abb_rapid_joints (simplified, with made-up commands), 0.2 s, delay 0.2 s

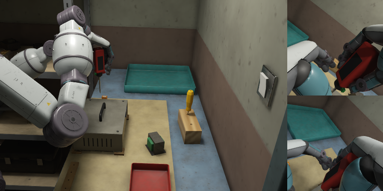R joints 48 32 -38 131 26 -108 51, 574 -99 1087, 1 0 -100, 100 0 1, 36, tips 22 29 153, 34 85 154, 9 85 154. L joints 17 16 -21 123 44 -54 55, 566 -74 1048, 0 -92 -39, -100 0 0, 105, tips 21 5 153, 30 -121 155, 6 -121 154. Torso joints 554. Base. Camera 76 -1203 1549, 50 74 -45, 84 -54 3
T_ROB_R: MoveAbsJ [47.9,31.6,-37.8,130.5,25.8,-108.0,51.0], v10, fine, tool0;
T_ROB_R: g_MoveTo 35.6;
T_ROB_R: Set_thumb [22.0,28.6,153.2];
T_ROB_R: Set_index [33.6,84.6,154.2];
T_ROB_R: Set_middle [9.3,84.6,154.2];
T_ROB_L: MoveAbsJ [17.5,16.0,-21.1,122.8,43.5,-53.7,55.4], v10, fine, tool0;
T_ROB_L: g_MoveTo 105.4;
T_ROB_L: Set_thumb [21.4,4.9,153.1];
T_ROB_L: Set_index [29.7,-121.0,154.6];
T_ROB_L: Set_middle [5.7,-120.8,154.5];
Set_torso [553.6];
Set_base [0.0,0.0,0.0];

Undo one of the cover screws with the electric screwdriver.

T_ROB_R: MoveAbsJ [48.7,30.1,-38.7,129.5,25.0,-108.3,51.2], v30, fine, tool0;
T_ROB_R: g_MoveTo 21.0;
T_ROB_R: Set_thumb [25.7,63.6,142.1];
T_ROB_R: Set_index [31.6,66.8,149.2];
T_ROB_R: Set_middle [8.2,68.0,148.0];
T_ROB_L: MoveAbsJ [17.4,16.0,-21.1,122.8,43.6,-53.7,55.4], v10, fine, tool0;
T_ROB_L: g_MoveTo 105.5;
T_ROB_L: Set_thumb [21.5,4.6,153.2];
T_ROB_L: Set_index [29.7,-121.1,154.6];
T_ROB_L: Set_middle [5.7,-121.0,154.5];
Set_base [-0.1,0.0,0.0];
